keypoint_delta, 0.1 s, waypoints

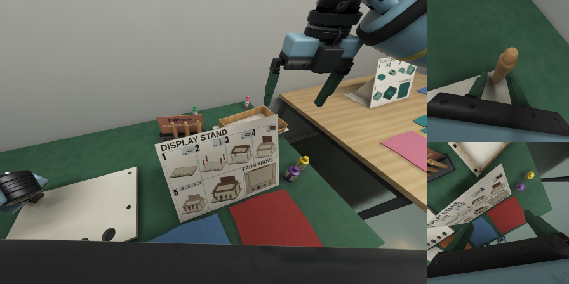R 185 177 292, 0 100 0, 100 0 -2, 110. L -668 510 196, -70 70 14, 20 0 98, 46. Base. Camera 1371, 0 74 67, 100 0 0

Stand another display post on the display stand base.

R500500500500499500500499500 L517484496500500500500500500 B500500500
